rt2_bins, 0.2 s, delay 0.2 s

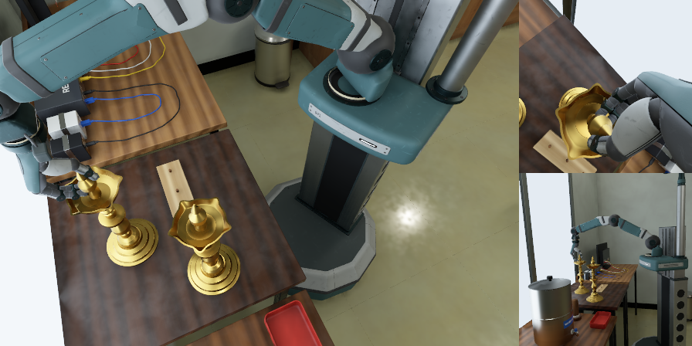R 611 -258 296, -55 23 -80, 74 -32 -59, 23, tips 14 27 123, 22 66 125, 4 64 125. Base. Camera 670 218 855, -43 -35 -83, -64 77 1

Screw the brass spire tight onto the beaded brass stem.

0 127 128 128 127 128 45 233 128 128 128 128 128 128 128 128 128 128 128 128
